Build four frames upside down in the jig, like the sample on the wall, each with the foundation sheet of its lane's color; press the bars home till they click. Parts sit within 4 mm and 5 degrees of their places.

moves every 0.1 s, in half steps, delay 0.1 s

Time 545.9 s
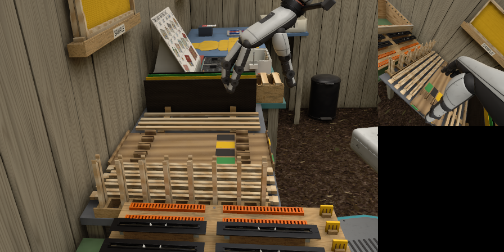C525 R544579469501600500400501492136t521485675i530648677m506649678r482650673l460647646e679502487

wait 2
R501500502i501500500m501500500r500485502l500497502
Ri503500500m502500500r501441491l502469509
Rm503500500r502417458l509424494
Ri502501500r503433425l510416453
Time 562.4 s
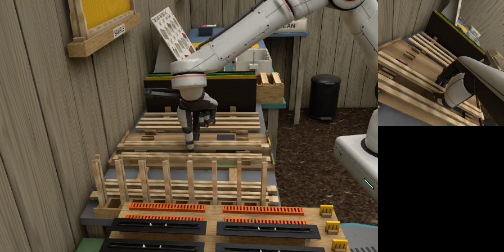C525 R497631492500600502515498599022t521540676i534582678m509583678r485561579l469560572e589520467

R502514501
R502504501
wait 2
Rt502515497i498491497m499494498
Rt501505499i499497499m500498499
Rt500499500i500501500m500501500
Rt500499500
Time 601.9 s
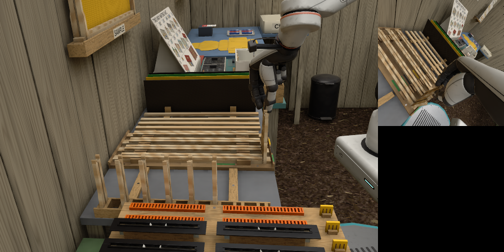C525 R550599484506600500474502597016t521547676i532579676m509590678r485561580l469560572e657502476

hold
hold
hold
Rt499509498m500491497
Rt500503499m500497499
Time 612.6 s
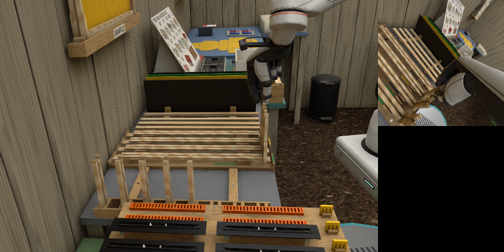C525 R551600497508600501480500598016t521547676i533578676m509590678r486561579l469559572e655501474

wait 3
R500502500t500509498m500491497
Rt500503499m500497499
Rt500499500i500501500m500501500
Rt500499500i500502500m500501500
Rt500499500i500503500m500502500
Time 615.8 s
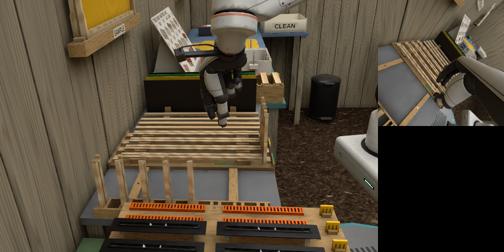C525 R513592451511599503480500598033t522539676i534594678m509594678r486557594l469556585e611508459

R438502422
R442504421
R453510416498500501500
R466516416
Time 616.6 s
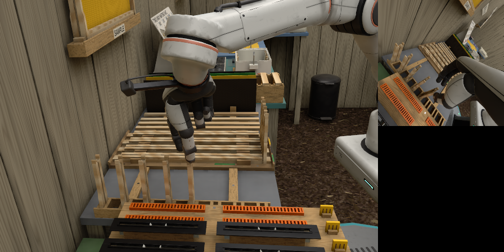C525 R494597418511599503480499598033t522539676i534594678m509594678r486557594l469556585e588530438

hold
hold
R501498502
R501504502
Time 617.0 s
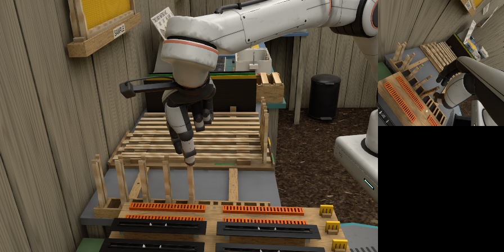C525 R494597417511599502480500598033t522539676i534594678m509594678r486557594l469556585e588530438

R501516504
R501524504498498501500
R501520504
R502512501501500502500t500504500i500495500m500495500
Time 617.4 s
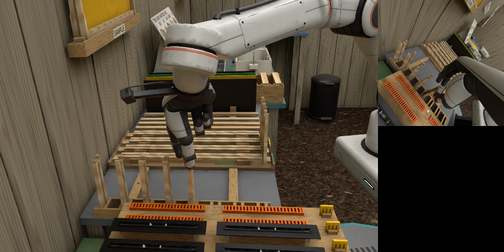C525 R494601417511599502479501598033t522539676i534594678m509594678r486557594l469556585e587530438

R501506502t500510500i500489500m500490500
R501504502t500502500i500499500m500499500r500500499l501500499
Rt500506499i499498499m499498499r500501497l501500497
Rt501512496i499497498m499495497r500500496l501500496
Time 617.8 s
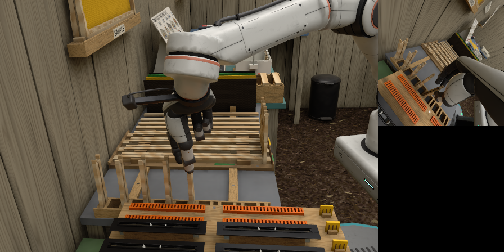C525 R494603417510599502479500598023t522544677i534587678m509589678r486557594l470555585e588530438

Rt501514496i499494498m499493497r500500496l501501496
Ri500495499m500491497r500500496l501501496
Rr500500496l501501496
Rr500501496l500501497
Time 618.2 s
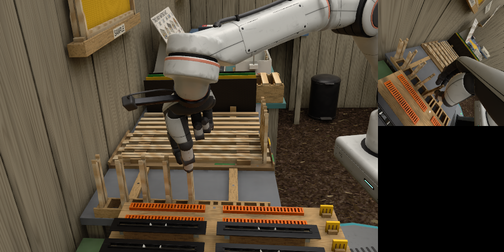C525 R494603417510599502479500598018t522548675i533583676m508590678r486557589l470556580e588530438

Rt500511497m500490496r500501496l500501497
Rt499511497r499501496l500501497
R502482501
R502456501i500499499m499489496r499501497l500501497
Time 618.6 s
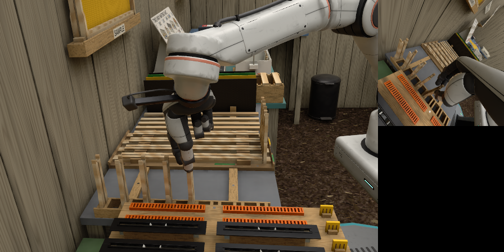C525 R494603417510599502479500598017t523548675i533582676m509590678r486558583l470558575e588530438

R511438518
R529442542i500499500r500502498l500501498
R548458567
R561480582
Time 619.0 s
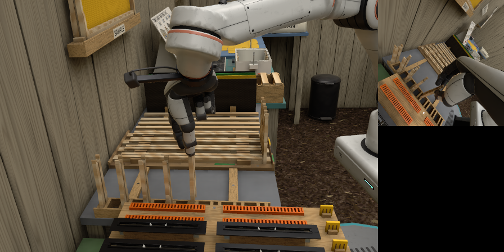C525 R496593421510600502479500598016t522548675i533581675m509590678r486559580l469559572e591525441

R567496589r499502499
R568500591
R570498590
R570498590
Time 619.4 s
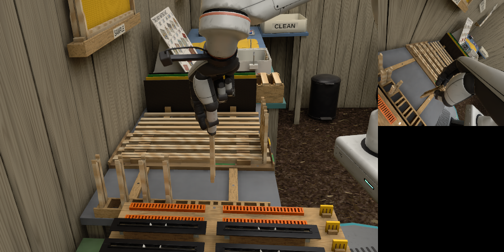C525 R510591439509600501479501598016t522548675i533580676m509590678r485561579l469559572e607511454

R568498593
R566498593
R559498598
R550498602
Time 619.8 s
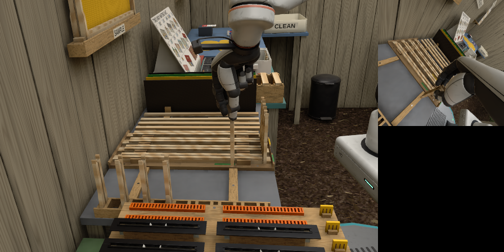C525 R526591461509600501479501598016t522548675i533580676m509590678r485561579l469559572e628502467

R543498606499500498500
R538498610
R535498609500500500500
R535500609t498511497
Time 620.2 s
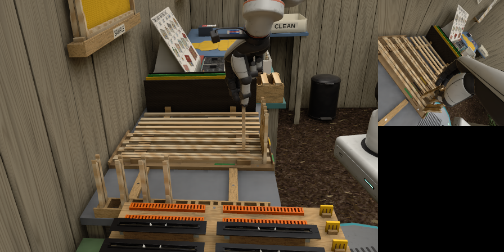C525 R534591480510600499479503598016t522548675i533580676m509590678r485561579l469559572e638501472

R537500608
R541500607501500502500
R552500587501500504500
R567500552502502508500
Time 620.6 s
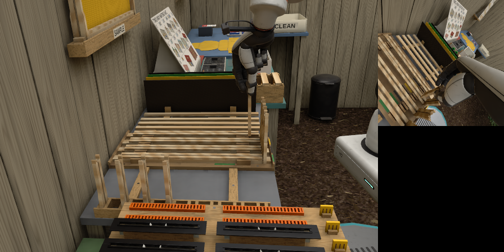C525 R542591503509600497478505598016t522548676i533580676m509590678r485561579l469559572e649501473

R565508523505502509500
R544516508
R520518503
hold
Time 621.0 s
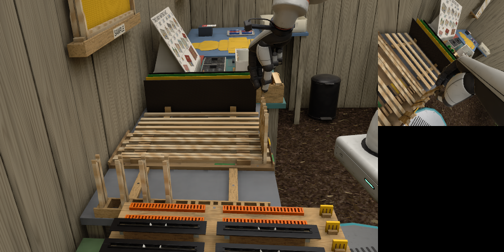C525 R555593510504600498479503598016t522548676i533580676m509590678r485561579l469559572e664503471

hold
hold
R500500500
hold
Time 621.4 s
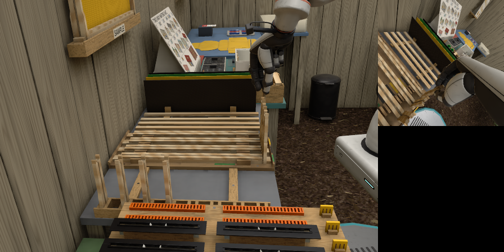C525 R555594510504600499479502598016t522548676i533580676m509590678r485561579l469559572e664503471

hold
hold
R498500501
hold
Rt497511497m500488496
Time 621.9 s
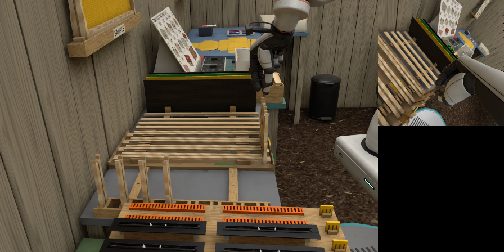C525 R555595510505600499479502598016t522548676i533580676m509590678r485561579l469559572e664503471

hold
R502502499501500502500
R506508498501496504500
R509512495504494505500
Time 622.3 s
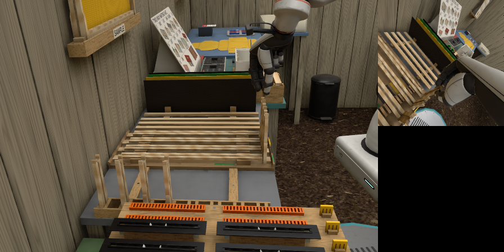C525 R555595510504600499479502598017t520547676i533580676m509590678r485561579l469559572e664503471

R507512496502496506500
R504508499501498504500
R502504501500498506500
R502502499500500508500t500512497
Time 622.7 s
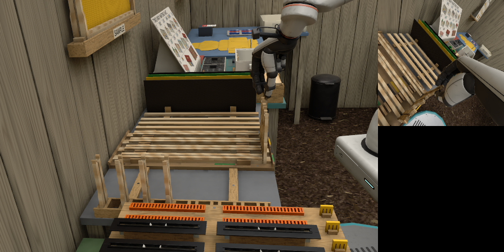C525 R556597509500600501475499597017t520547676i533580676m509590678r485561579l469559572e668504471

R502504499
R498506501
R486508502499500490500
R474506503497500482500
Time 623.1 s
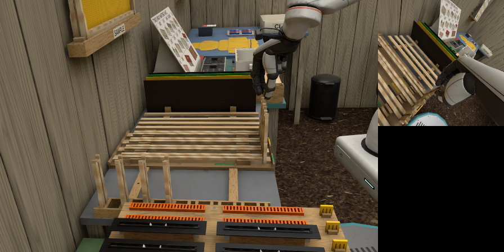C525 R556598509498600501476499597017t520547676i533580676m509590678r485561579l469559572e669504471

R478502504498500486500
hold
hold
hold
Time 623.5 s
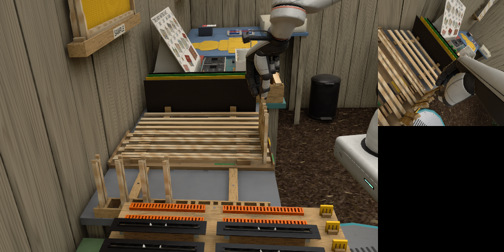C525 R553599510506600500476502597017t521547676i533580676m509590678r485561579l469559572e660502472

hold
hold
hold
R500498500
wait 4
R502504501t500509498m499491497
Rt500503499m500497499
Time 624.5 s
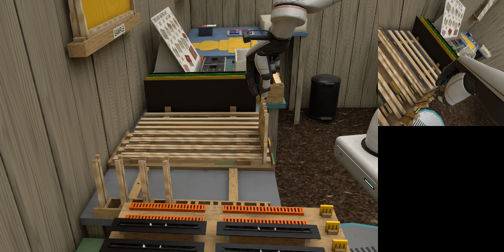C525 R553599510506600500476502597017t521547676i533580676m509590678r485561579l469559572e660502472

Rt500499500i500501500m500501500
R500500500t500499500i500502500
Rt500498500i500503500m500502500
Rt500498500i500503500m500502500
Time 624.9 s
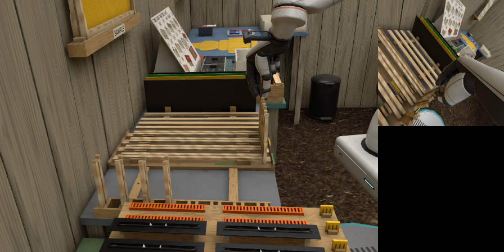C525 R553599510506600500476502597020t521545676i533582676m509591679r485561579l469559572e660502472

Rt500496500i500504501m500504500
Ri500504501m500502500r500499502l500499502
Rt500497500i501506501m500500499r500498506l501498505
Ri501506501r501498505l501496506
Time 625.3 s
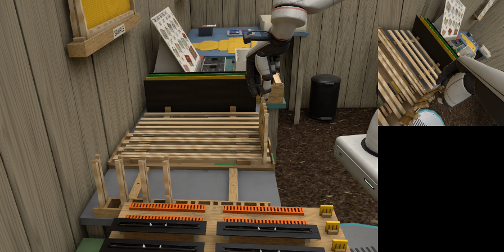C525 R553599510506600500476502597028t521541676i533587677m509595678r485560581l468559573e660502472

R500498500r501498508l500498507
R500494500i500502501r500500505
R500488500r499501505l501501504
R500478500i500501500r500500503
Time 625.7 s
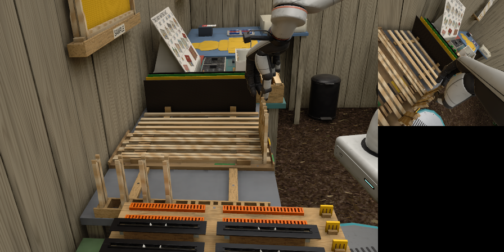C525 R553599510506600500476502597031t521540676i534592678m509593678r486558589l469556581e661502472

R497470497t501499500i500502500m500501500r500499504l501500502
R488474480502500506500r500499502
R474482460502502514500r500499502l500499501
R459492437502502520500l501499501
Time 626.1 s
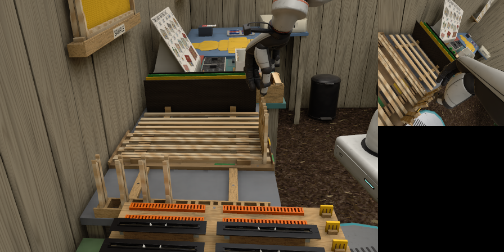C525 R551593507502600501476500597034t521539676i534594678m509594678r486558593l469556583e662502472

R448496421501502525500
R444500414501502527500
R445502416502502529500
R443504416502502529500
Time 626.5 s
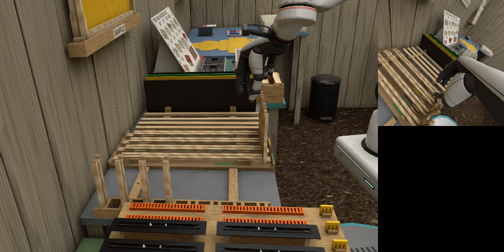C525 R539592491484599504478493597034t522539676i534594678m509594678r486557594l470555584e659502475

R442502415500502529500
R442502415500502529500
R442502415500500529500
R445504416501500527500
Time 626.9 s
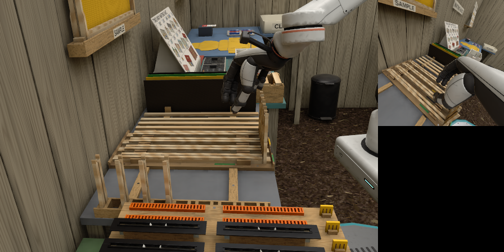C525 R525593473464593507483486597034t522539676i534594678m509594678r486557594l470555584e649501475

R442502415502502529500
R443504416502502529500
R443504416500500529500
R443504416500500529500
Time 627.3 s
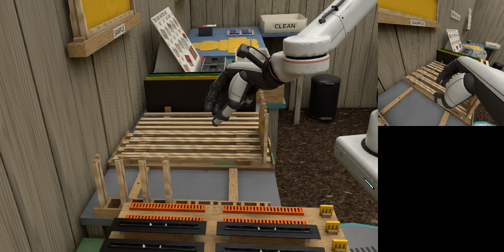C525 R511593454446583510488480597034t522539676i534594678m509594678r486557594l470555584e634501467

R445504418501502527500
R445506416501502527500
R446508413501500527500
R456516413502500520500
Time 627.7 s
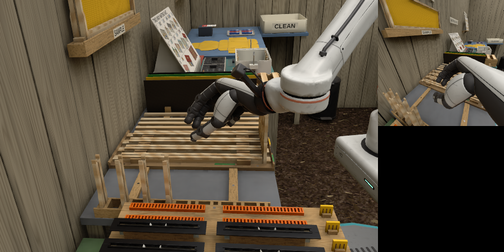C525 R498593436430571513494476597034t522539676i534594678m509594678r486557594l470555584e620506454

R470522415502500514500
R482522430
R493518452
R498508480
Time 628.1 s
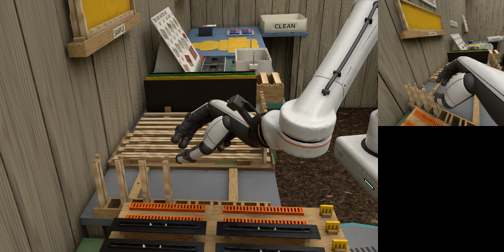C525 R492598419425564515497474597034t522539676i534594678m509594678r486557594l470555584e609514440

hold
R503498503498498501500
R503498503
hold
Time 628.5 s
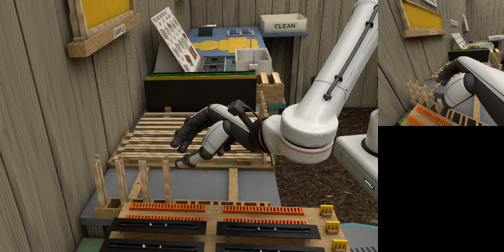C525 R492599417424564514496475597034t522539676i534594678m509594678r486557594l470555584e608516439

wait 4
R501496504
hold
hold
R502498501
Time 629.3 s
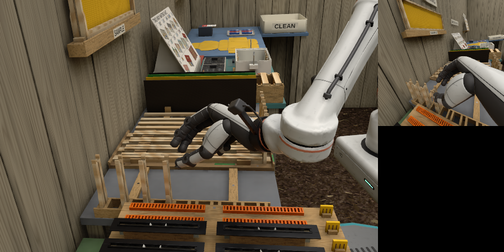C525 R491598417424564514496475597034t522539676i534594678m509594678r486557594l470555584e609515439

R494500502
R478504504
R467506507
R465506508501500502500
R471506508
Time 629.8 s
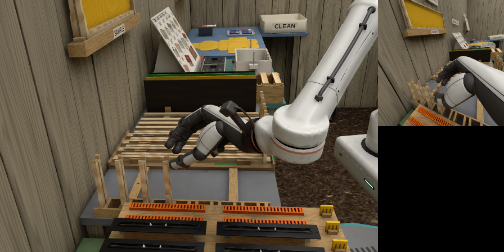C525 R487599418425564514496475597034t522539676i534594678m509594678r486557594l470555584e606517438

R483510505
R492510502t500504500i500495500m500495500
R498508501t500510500i500489500m500489500
R501504502t500503500i500499500m500499500r500500499
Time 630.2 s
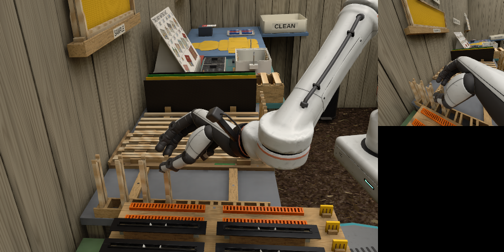C525 R482602419424564514496474597028t522542676i534591678m509591678r486557594l470555584e602520437

Rt500498500i500499500m500501500
Rt499500500i500499500m500498499
Rt500507499i499494499m500494499r500500498l500500499
Rt501514497i499492498m500492498r500500496l500500496
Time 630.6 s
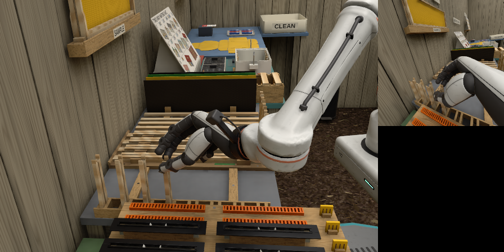C525 R482602419424564514496475597025t522543676i534588678m509590678r486557594l470555584e602520437

Rt501516496i499493498m499491497r500500496l501501496
Rr500500496l501501496
Ri500497499m499489496r500500496l501501496
Rm500488496r500501496
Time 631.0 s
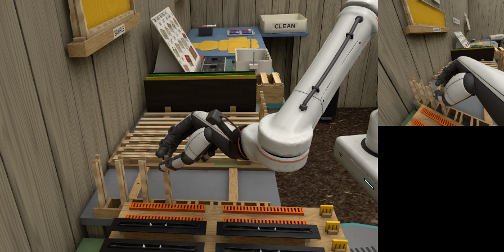C525 R482602419424564514496474597016t522547676i533579676m509589678r486557589l470556580e602520437

R502482501t500513496r500501496l500501497
R502456501r500501496l500501497
R492440515
R474442541r499501497l500501497
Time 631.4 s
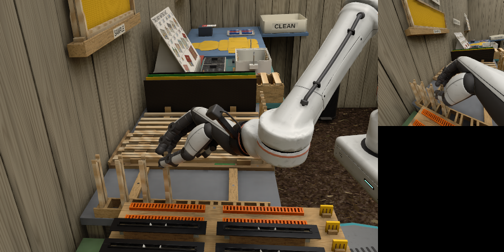C525 R482598419424563514496474597015t522548676i533578675m509590679r486558584l470557575e604518438

R457460566
R447480584m499487495r499502498l500501498
R441496592
R439500592
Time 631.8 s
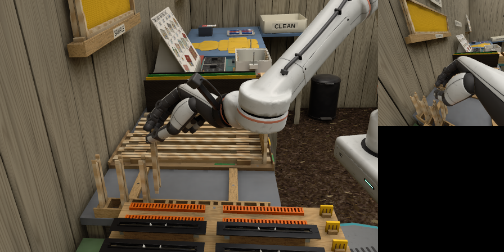C525 R474590431424564514496475597015t523548676i533578675m509590679r486559580l469559573e603516444

R439500592r500502499
R440498594
R440498594501500502500
R440500594
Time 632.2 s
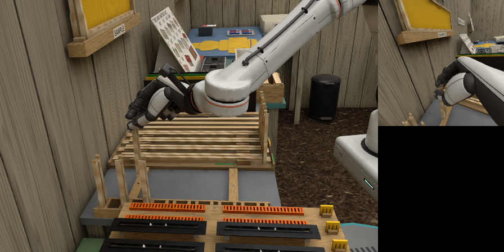C525 R460590450424564514496475597014t523548676i533578675m509590679r486561580l469559572e598517451

R441500592
R441500592t498512496
R446498586
R456502571
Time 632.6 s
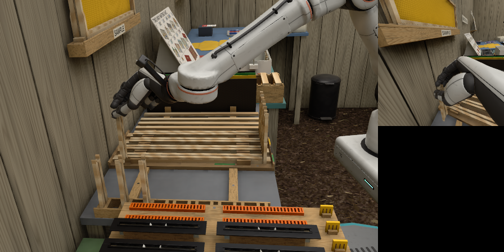C525 R447591470424564513496475597014t523548676i533578675m509590679r486561579l469559572e591520457

R469508552
R485516535
R495514520
R500508508
